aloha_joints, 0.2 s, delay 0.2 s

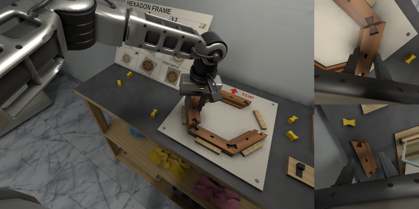R joints 65 83 -67 61 -91 87 2, 359 -644 86, 0 1 -100, 43 90 1, 52. L joints 97 5 -111 78 -78 73 79, 463 -19 66, 0 0 -100, -18 98 0, 33. Torso joints 412. Base. Camera 116 19 443, 65 16 -75, 25 -97 0
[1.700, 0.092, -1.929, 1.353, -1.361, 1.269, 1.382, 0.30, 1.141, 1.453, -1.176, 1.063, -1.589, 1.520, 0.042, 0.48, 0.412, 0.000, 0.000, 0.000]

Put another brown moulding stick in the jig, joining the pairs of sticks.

[1.700, 0.092, -1.929, 1.354, -1.360, 1.269, 1.382, 0.21, 1.254, 1.292, -1.274, 0.765, -1.622, 1.501, -0.208, 0.48, 0.412, 0.000, 0.000, 0.000]
